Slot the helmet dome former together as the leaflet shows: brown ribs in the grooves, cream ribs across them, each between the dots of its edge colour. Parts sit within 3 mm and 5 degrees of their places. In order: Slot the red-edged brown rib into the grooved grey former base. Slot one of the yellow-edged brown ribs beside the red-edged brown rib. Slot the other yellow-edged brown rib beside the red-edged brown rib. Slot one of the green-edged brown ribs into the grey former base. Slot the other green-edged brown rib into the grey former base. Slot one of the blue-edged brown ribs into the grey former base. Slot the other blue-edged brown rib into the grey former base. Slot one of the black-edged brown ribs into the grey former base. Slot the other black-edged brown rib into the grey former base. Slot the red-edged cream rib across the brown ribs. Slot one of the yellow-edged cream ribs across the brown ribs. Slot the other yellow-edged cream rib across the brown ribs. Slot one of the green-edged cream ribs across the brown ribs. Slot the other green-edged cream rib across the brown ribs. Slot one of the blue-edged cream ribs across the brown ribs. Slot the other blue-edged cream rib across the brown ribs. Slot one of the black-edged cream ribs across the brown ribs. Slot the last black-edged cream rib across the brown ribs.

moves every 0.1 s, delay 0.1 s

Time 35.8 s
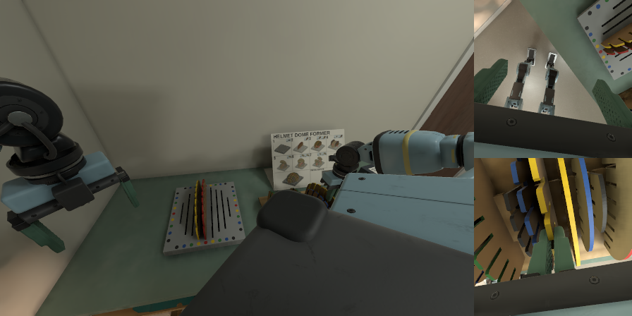C535 R590621360500600501599500517005e620531298 L431568298500600501566499575110e396534231 E451534

R500468500
R500458500e502492486
R500451501e502492486
R499452501
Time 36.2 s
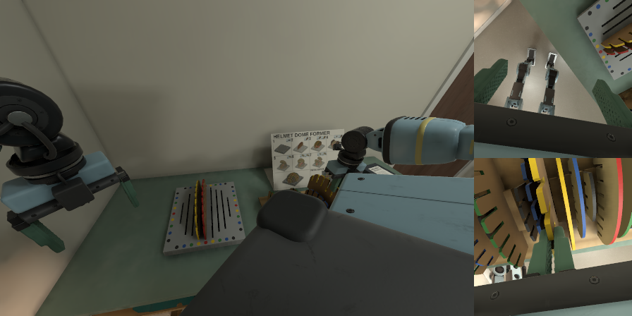C535 R589603360500600501598500517005e620527293 L431568298500600501566499575110e396534231 E451534

R498457500
R493464500
R487471499
R478481497
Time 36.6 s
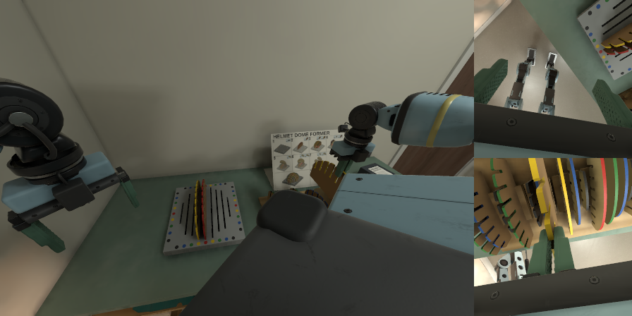C535 R585588360500600501599499517005e620523291 L431569298500600501566499575110e396534231 E451534

R470489496
R460495494
R452499493e494504522
R447500493
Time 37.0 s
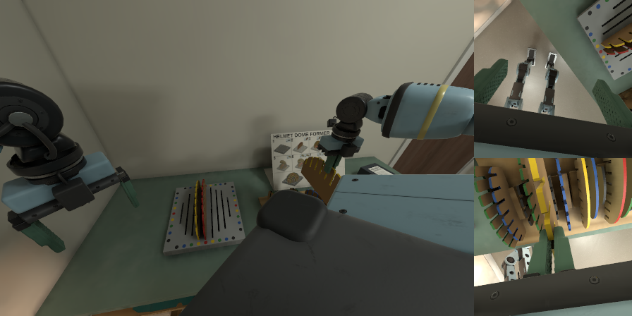C535 R570586358501600501599499517005e618523297 L431568298500600501566499575110e396534231 E451534

R445500493500501501500
R446500492
R446500492501500501500
R445501493
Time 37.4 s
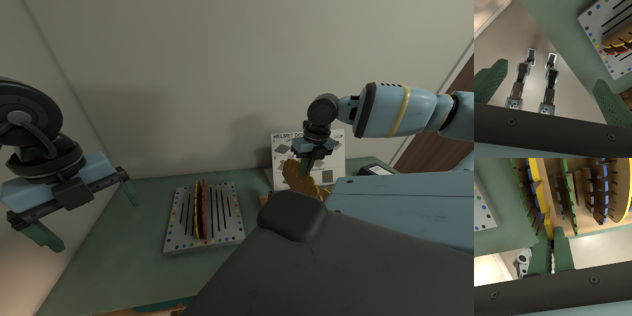C535 R547586354500600502599500516005e612525312 L431568297500600501566499575110e396534231 E451534

R445503495e475528549
R446507499e468539552
R447510504
R447515509501500500500
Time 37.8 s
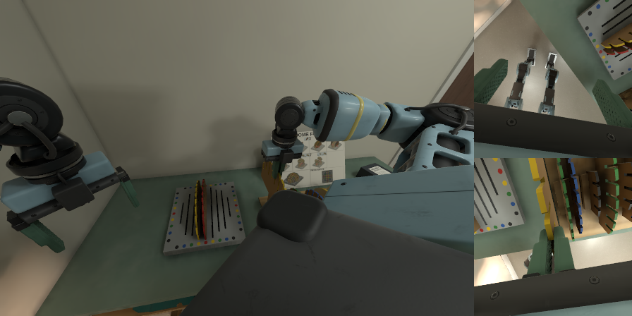C535 R524589354500600502599500516005e599541334 L431568297500600501566499575110e396534231 E451534

R448517511
R449518512501500501500
R449517512
R449518512e448531517
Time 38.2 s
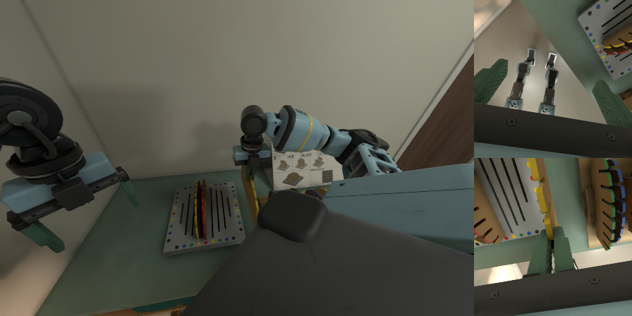C535 R499597359499600502599501516005e576562348 L431568297500600501566499575110e396534231 E451534

R449518512501500500500e450518514
R449517512e452513510
R451518512501500501500e453514507
R456517511e458513503
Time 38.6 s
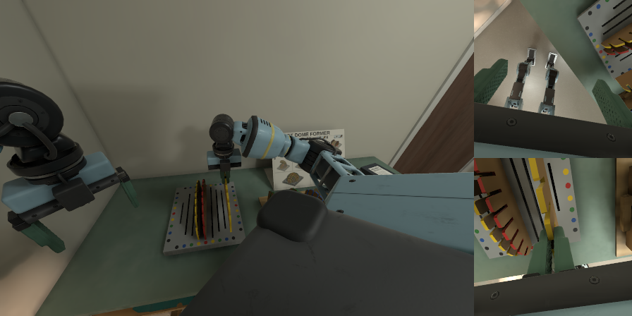C535 R480604364499600503599500515005e555570353 L431568298500600501566499575110e397534231 E451534

R463519509e465511500
R474519507
R485521505
R495517503
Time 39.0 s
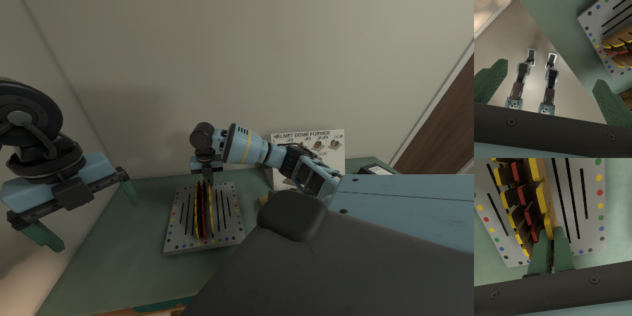C535 R468613367499600503599501515005e543575352 L431569298500600501566499575110e397534231 E451534

R499510501
hold
hold
hold
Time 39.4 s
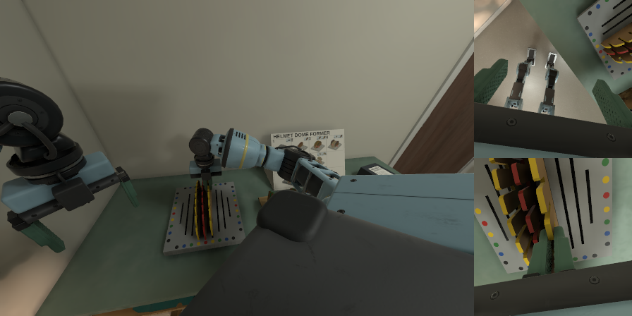C535 R468615367498600503599501515005e543576352 L431568298500600501566499575110e396534231 E451534

hold
R500500500
R500502500501500499500
R500505499
R500506499
R500505500
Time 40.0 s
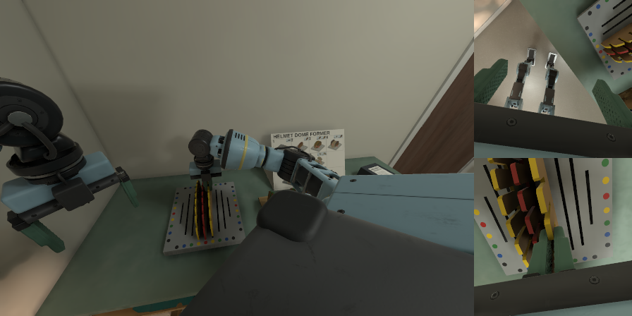C535 R468617367499600504599500515005e543576352 L431568298500600501566499575110e396534231 E451534

R500504499
R500504498
R501503496
R501501496
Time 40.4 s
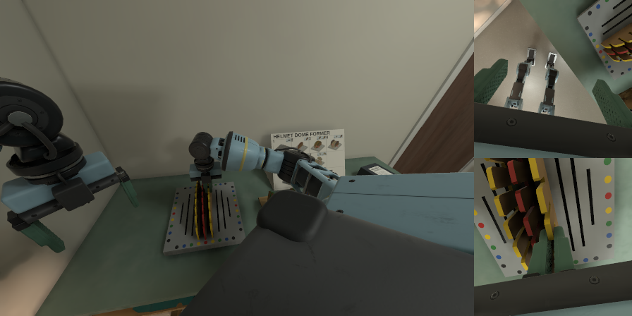C535 R468619366499600504599500515005e544577351 L431568298500600501566499575110e396534231 E451534

R501502498499500499500
R500504500498500499500
R500505501498500499500
R500505501497500499500
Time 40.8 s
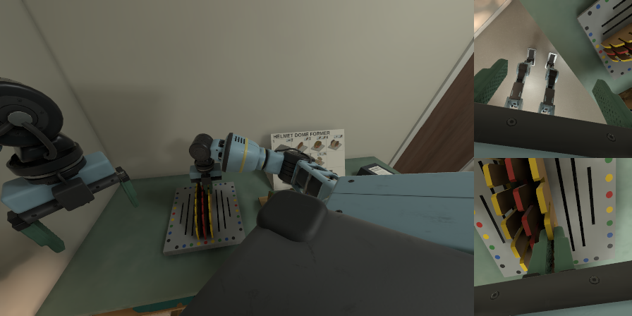C535 R467620366499600503599500515005e543577351 L431568298500600501566499575110e396534231 E451534

R500505501
R500505501
R500505501
R500504501
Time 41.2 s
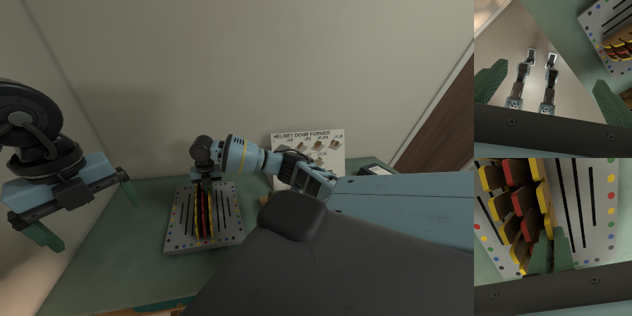C535 R467622367500600501599500515005e543578351 L431568298500600501566499575110e396534231 E451534

R501504501
hold
hold
hold
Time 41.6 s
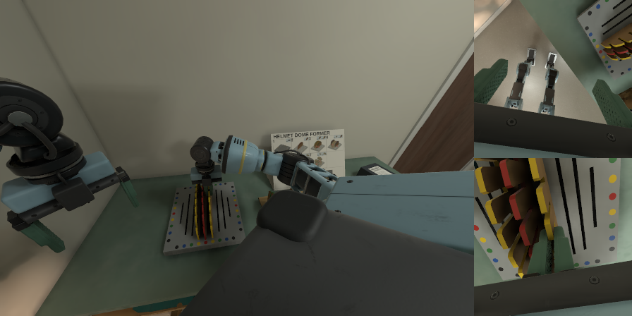C535 R467623367500600501599500515005e543579351 L431568298500600501566499575110e396534231 E451534

R500501500500500499510
R500501500500500499507
hold
hold
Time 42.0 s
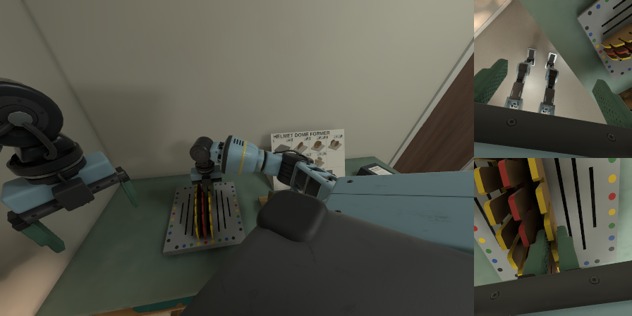C535 R467624367500600500599500515012e543579351 L431568298500600501566499575110e396534231 E451534

R500498500501500500503
R500493500
R502487500
R506479499
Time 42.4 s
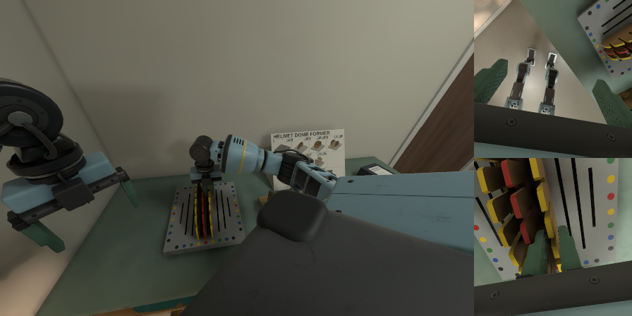C535 R468620367500600501599499515015e543578351 L431568298500600501566499575110e396534231 E451534

R513477497
R523481495
R533490493499500500500
R543496491
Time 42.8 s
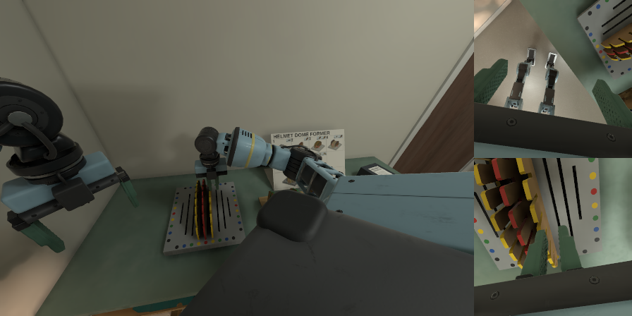C535 R477613365500600501599500515015e552574352 L431568298500600501566499575110e396534231 E451534

R550499489499500500500
R553501487e557477491
R555501487499499500500
R555501487
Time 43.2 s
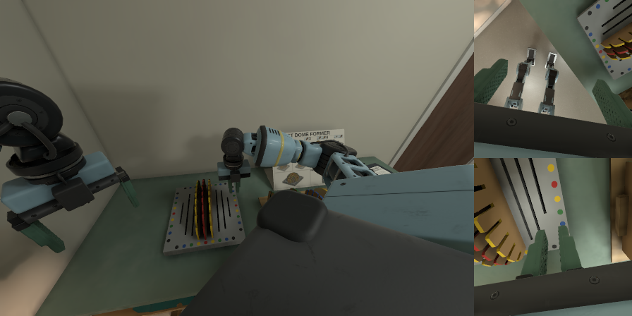C535 R499613359500600501599500516015e576565348 L431568297500600501566499575110e396534231 E451534

R555500488
R555500488499500500500
R553500488
R549500489499499500500
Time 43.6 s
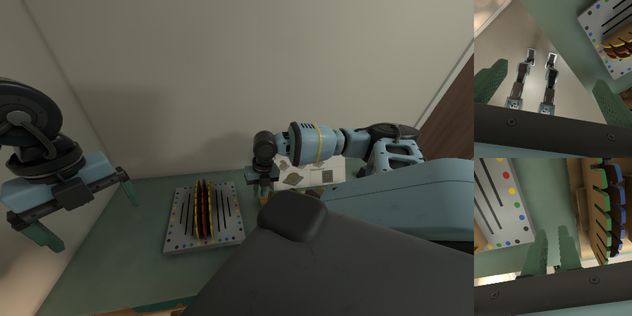C535 R523613354500600500599500516015e597544336 L431568297500600501566499575110e396534231 E451534

R542502491
R533504493499500500500
R523507495
R512508498
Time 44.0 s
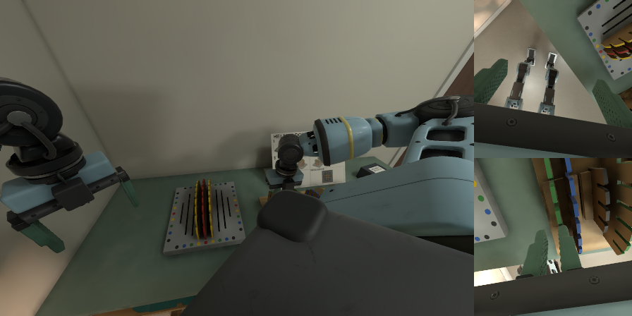C535 R537615351500600500599500517015e604529326 L431568297500600501566499575110e396534231 E451534

R504507499
hold
hold
R500500500
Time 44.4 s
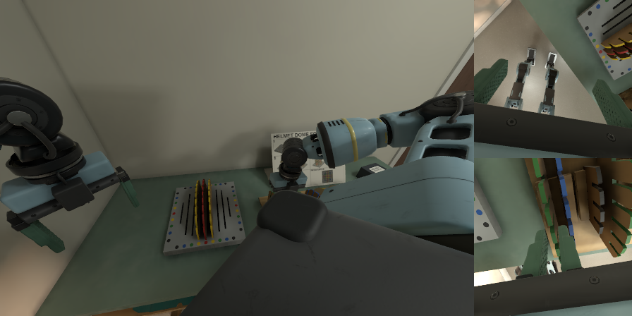C535 R538617351500600499599500517015e604529326 L431568297500600501566499575110e396534231 E451534

hold
R500502500
R499505500
R498510501
R499517501
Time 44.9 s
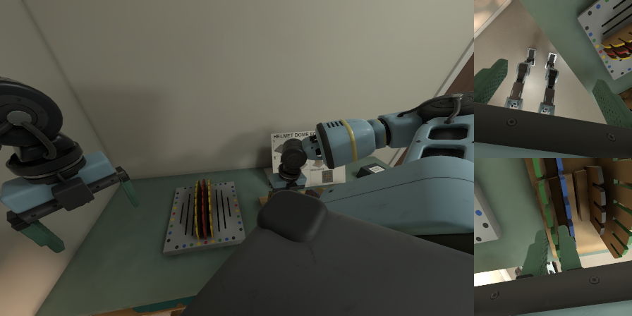C535 R538619351500600500599500517015e603530327 L431568297500600501566499575110e396534231 E451534

R500519500
R500515500
R500509500
hold
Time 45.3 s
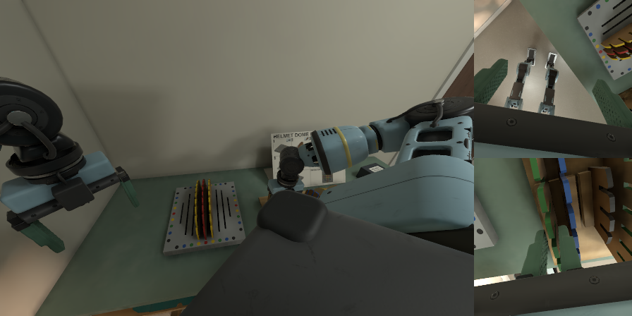C535 R538626351500600499599500517015e602533329 L431568297500600501566499575110e396534231 E451534

R500501500
R500500500500500500485
hold
hold
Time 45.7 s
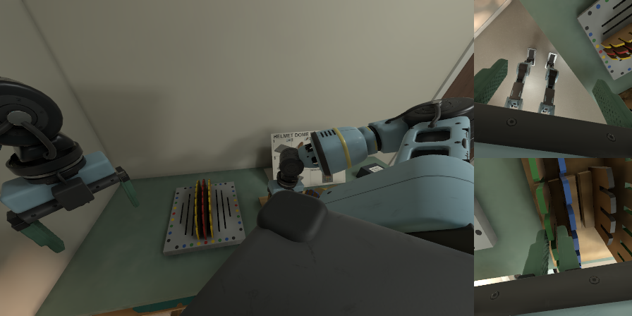C535 R538626351500600499599500517006e602533329 L431568297500600501566499575110e396534231 E451534

hold
hold
R500496500
R500491500e504499496
R499481500
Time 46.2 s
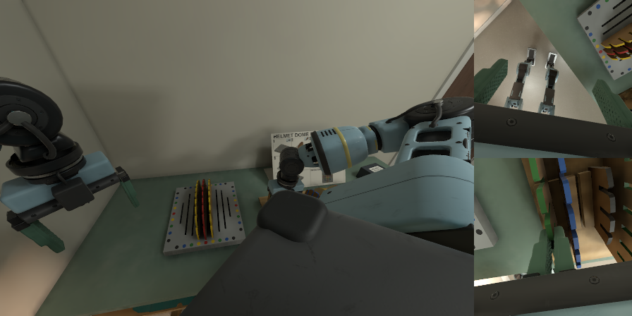C535 R538624351500600499599500517005e603533328 L431568297500600501566499575110e396534231 E451534

R498472500
R493467501
R486467502
R476473504
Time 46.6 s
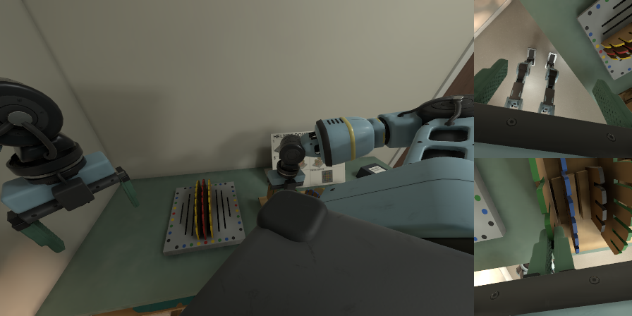C535 R534610352500600500599500517005e604531327 L431568298500600501566499575110e396534232 E451534

R467479505
R459482507501500500500
R453483507
R449483508
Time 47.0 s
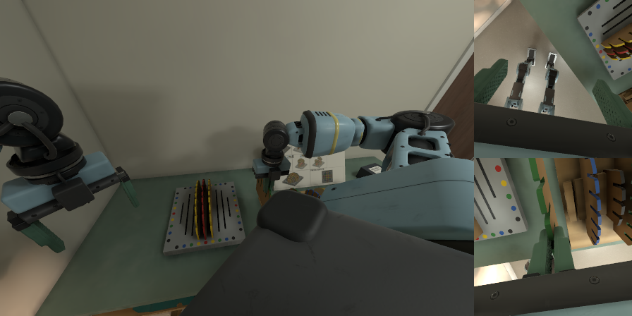C535 R516602354500600500599500517005e594547338 L431568298500600501566499575110e396534231 E451534

R448482508501500501500e447551531
R448482508502501501500e442540526
R448482507e440523522
R449483507501500500500e443505519
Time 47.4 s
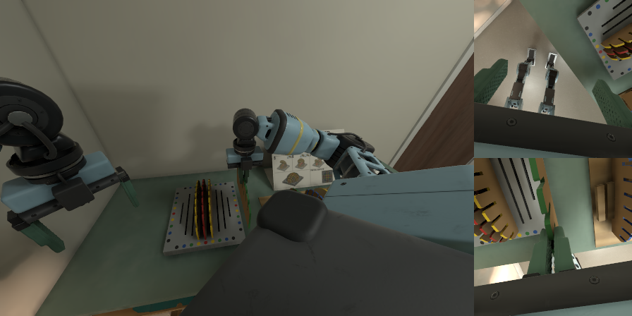C535 R493594357499600501599501516005e570564350 L431568298500600501566499575110e396534231 E451534

R449482507502500500500e447490515
R449483507e450483512
R448482508502501501500e453477508
R449488508e455475505
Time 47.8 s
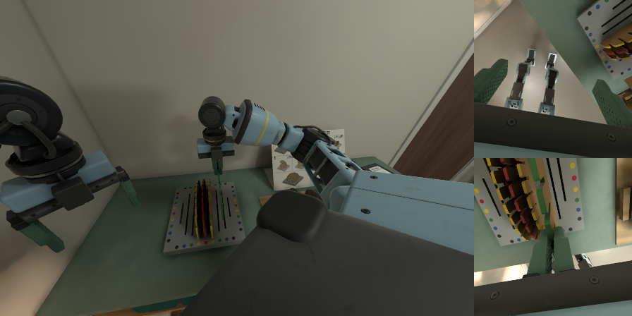C535 R474587360500600503599500515005e548558355 L431568297500600501566499575110e396534231 E451534

R450491508e458474501
R455498507501500501500e461483498
R461502506e465492496
R471512504
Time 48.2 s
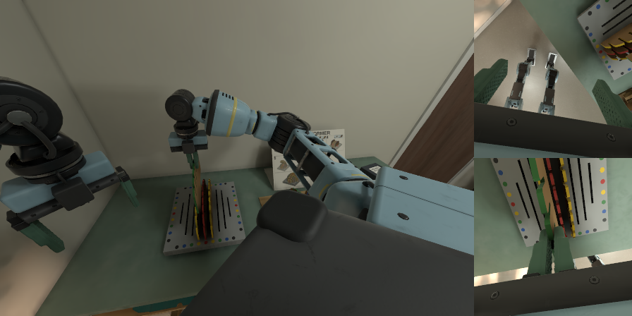C535 R455585363499600504599500515005e530550355 L431568297500600501566499575110e397534231 E451534

R479521503
R488532502
R495541501
R499544500
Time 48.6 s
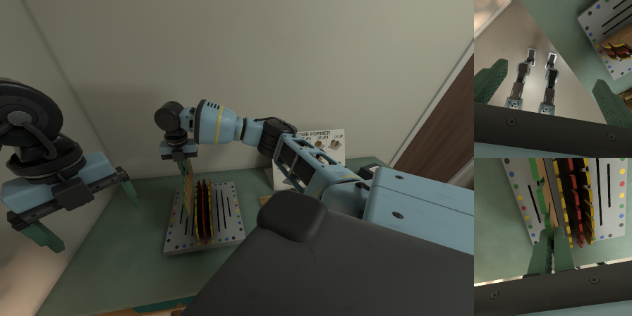C535 R449598364499600504599500515005e525555354 L431568297500600501566499575110e397534231 E451534

R500542500
R501535500
R501529499
R500519500e501505499
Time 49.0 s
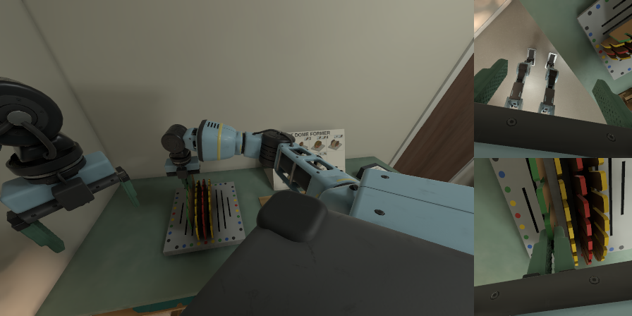C535 R449615364499600504599500515005e526563353 L431568297500600501566499575110e396534231 E451534

R500512500
R500505500
hold
hold
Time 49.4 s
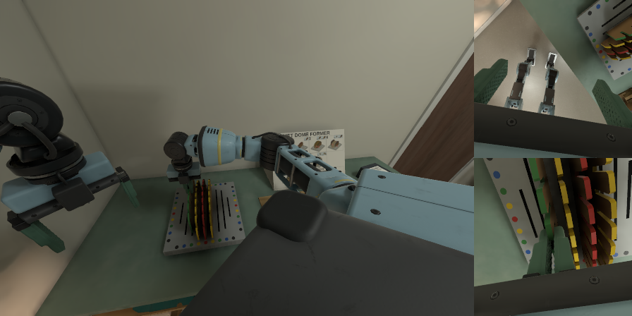C535 R449617364499600504599501515005e526564353 L431568298500600501566499575110e396534231 E451534

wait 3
R499501499
R498503497
R498504497500499500500
R499505498
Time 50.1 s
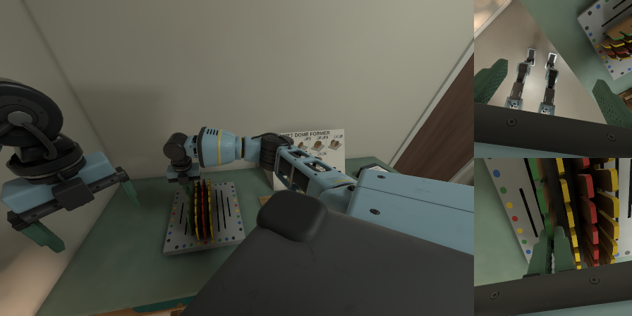C535 R448618363499600504599501516005e526564353 L431568298500600501566499575110e396534231 E451534

R500505499
R501504498
R501502497
R501501496
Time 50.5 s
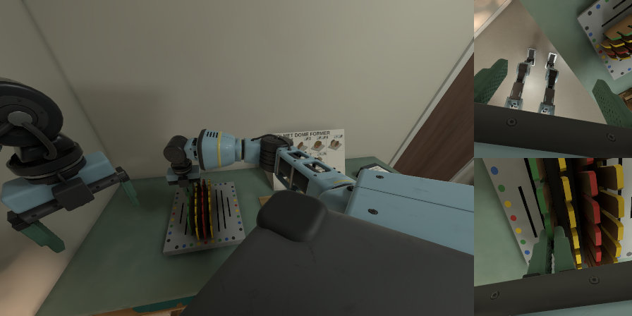C535 R448620362499600504599501516005e526565353 L431568298500600501566499575110e396534231 E451534

R500502497499500499500
R500503500498500499500
R500505501497500499500
R500505501497500500500
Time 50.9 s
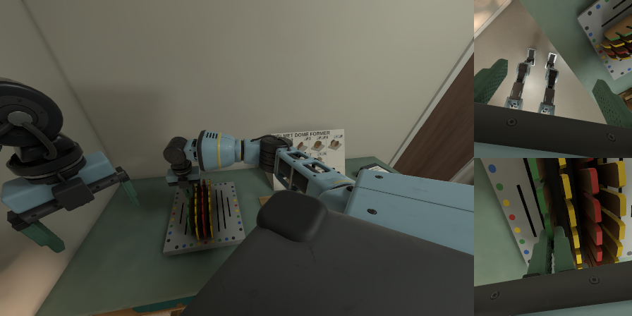C535 R448622363499600502599500516005e526566353 L431568298500600501566499575110e396534231 E451534

R500505501497500500500
R500505501
R500505501
R500505501
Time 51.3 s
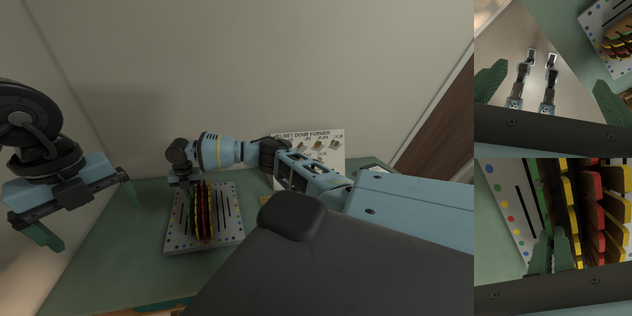C535 R448624363499600500599501516005e525567352 L431568298500600501566499575110e396534231 E451534

R500504501
R500503501
hold
hold
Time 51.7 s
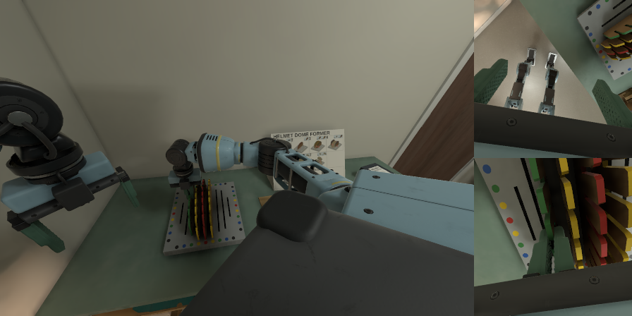C535 R448625364500600499599501515005e525567352 L431568298500600501566499575110e396534231 E451534

R500501500501500500510
R500501500501500500508
hold
R500495500500500500500
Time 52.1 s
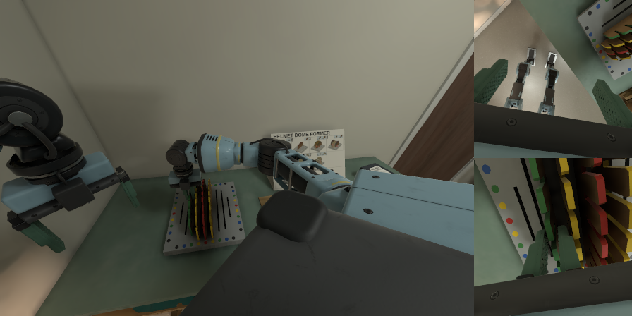C535 R448625363500600500599500515013e525567352 L431568298500600501566499575110e396534231 E451534

R500490500
R502482500
R505475500
R513476500
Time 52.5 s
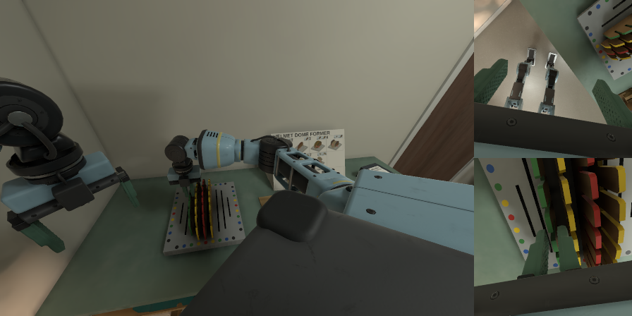C535 R450616363500600500599501516013e526565353 L431568298500600501566499575110e396534231 E451534

R523482498500500500503
R534490497e533492506
R542496497
R549500497
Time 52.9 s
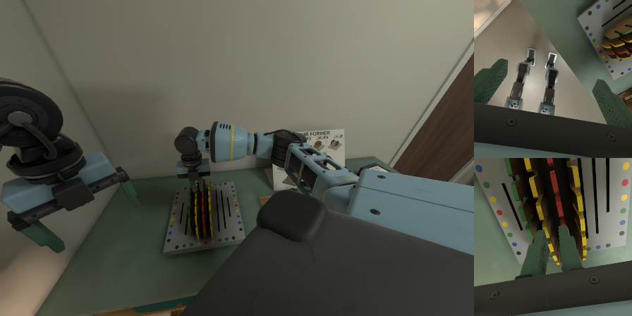C535 R462613362499600500599501516016e540562355 L431568298500600501566499575110e396534231 E451534

R554501496
R555500496
R556501496
R556500496
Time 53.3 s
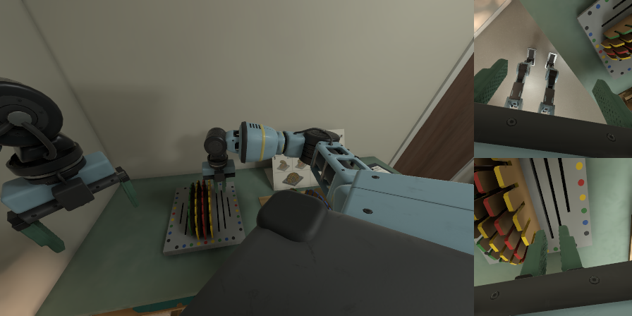C535 R486613361499600501599501516016e563559353 L431568298500600501566499575110e396534231 E451534

R556500496499500499500
R556500496
R555501496
R555501496
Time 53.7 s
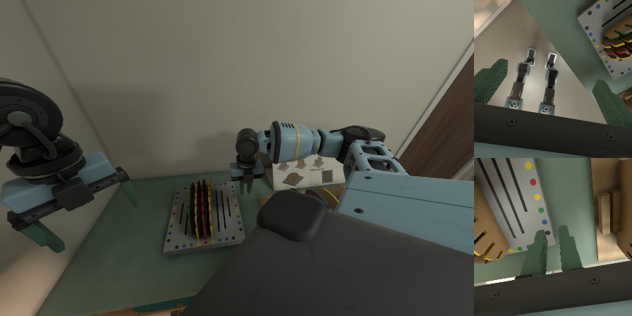C535 R510613359500600500599500516016e586553344 L431568298500600501566499575110e396534231 E451534

R555500496
R556500496
R556500496499499500500e539480461
R555501496e535483459
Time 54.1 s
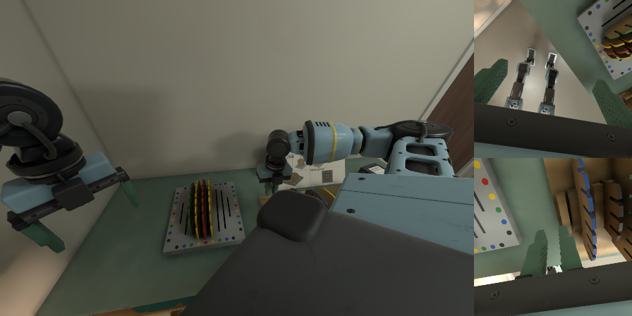C535 R534613357500600500599500516016e604544329 L431568298500600501566499575110e396534231 E451534

R555501496500500500500e531482457
R551500496e525483460
R546500497
R537503498500500500500
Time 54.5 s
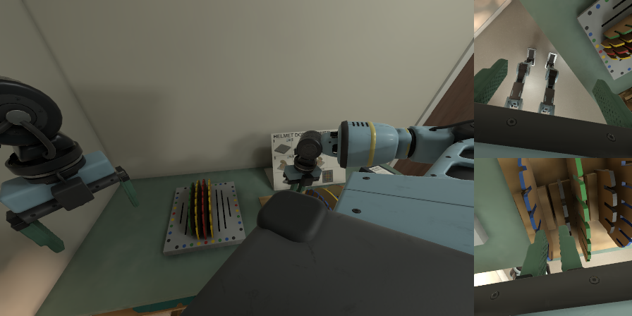C535 R558614356500600500599500517016e615537311 L431568297500600501566499575110e396534231 E451534

R529507498
R517508499
R508508500
R502505500
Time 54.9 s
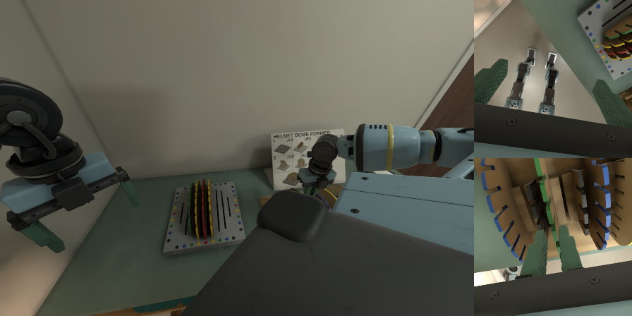C535 R565617355500600500599500517016e618534306 L431568297500600501566499575110e396534231 E451534

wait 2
R500500500
hold
R499503501
R498507501
